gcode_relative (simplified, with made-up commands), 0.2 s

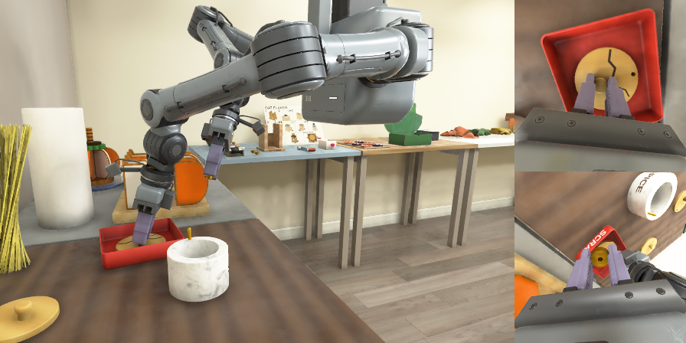R 416 61 159, 36 34 -87, 24 86 44, 27. L 582 99 37, 29 -8 -95, -28 -96 0, 20. Base. Camera 570 819 324, -33 -92 -21, -94 34 0

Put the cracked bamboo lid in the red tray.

T1 G91 G1 X0.0 Y0.0 Z0.0 A0.0 B0.0 C0.0 S0.4
T2 G91 G1 X0.0 Y0.0 Z0.0 A0.0 B0.0 C0.0 S37.4
